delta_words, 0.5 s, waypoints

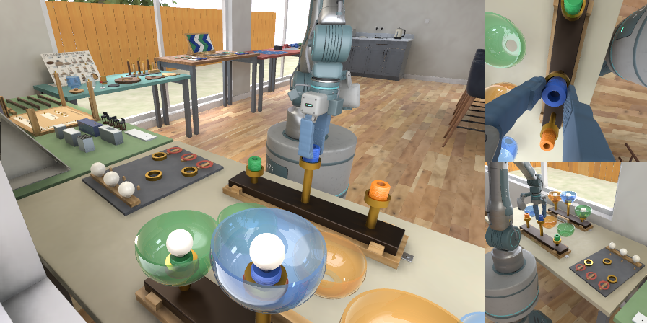R 187 291 666, -1 100 0, 68 0 73, 36. Base. Camera 484, 0 44 90, 100 -1 0

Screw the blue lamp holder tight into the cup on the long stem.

R right 6 up 1 near 18 tipnear 1 cw 61 close 8 B499500500
